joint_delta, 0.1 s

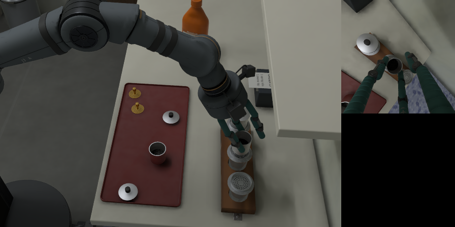R joints 24 -28 60 61 -14 38 90, 821 -26 148, 45 0 -89, 89 -3 45, 55. Torso joints 815. Camera 673 -662 979, -5 64 -76, 100 7 0

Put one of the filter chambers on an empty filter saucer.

R501499508501502489504461
